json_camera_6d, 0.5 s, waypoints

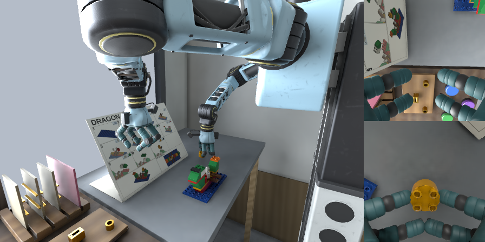R 115 171 880, 0 97 26, -5 -26 97, 25, tips 19 -20 108, 19 22 109, -19 7 102, -19 -7 102. L -130 87 560, 0 97 26, 84 13 -52, 28, tips 19 22 109, 19 -22 109, -19 -22 109, -19 22 109. Base. Camera 421, 0 -97 -26
{"right": {"position": [0.115, 0.171, 0.880], "rotation": [-0.999, 0.013, -0.051, -0.052, -0.256, 0.965], "gripper": 0.025, "thumb": [0.019, -0.020, 0.108], "index": [0.019, 0.022, 0.109], "middle": [-0.019, 0.007, 0.102], "ring": [-0.019, -0.007, 0.102]}, "left": {"position": [-0.130, 0.087, 0.560], "rotation": [0.535, -0.217, 0.816, 0.845, 0.133, -0.518], "gripper": 0.028, "thumb": [0.019, 0.022, 0.109], "index": [0.019, -0.022, 0.109], "middle": [-0.019, -0.022, 0.109], "ring": [-0.019, 0.022, 0.109]}, "base": [0.000, 0.000, 0.000]}

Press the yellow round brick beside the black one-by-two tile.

{"right": {"position": [0.091, 0.127, 0.756], "rotation": [-0.865, 0.127, -0.486, -0.502, -0.223, 0.836], "gripper": 0.011, "thumb": [0.019, -0.014, 0.105], "index": [0.019, 0.011, 0.103], "middle": [-0.019, 0.011, 0.105], "ring": [-0.019, -0.011, 0.105]}, "left": {"position": [-0.131, 0.088, 0.560], "rotation": [0.535, -0.217, 0.817, 0.845, 0.134, -0.518], "gripper": 0.028, "thumb": [0.019, 0.023, 0.109], "index": [0.019, -0.022, 0.109], "middle": [-0.019, -0.022, 0.109], "ring": [-0.019, 0.023, 0.110]}, "base": [0.000, 0.000, -0.001]}
